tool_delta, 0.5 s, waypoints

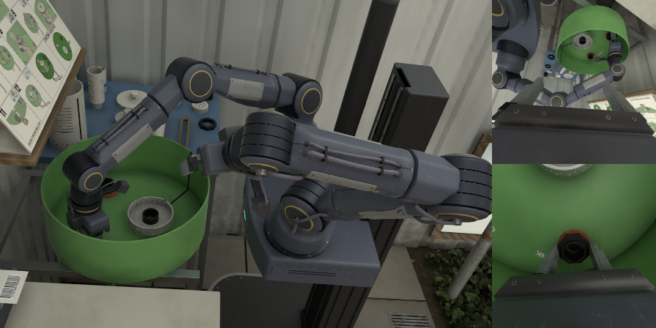R -250 947 813, 0 100 0, 67 0 -74, 55. L 23 568 693, -26 73 63, -92 0 -39, 110. Base. Camera 1749, 8 63 77, 99 -13 0

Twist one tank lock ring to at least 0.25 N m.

R500500499500499623487 L500500500500500500500 B500500500
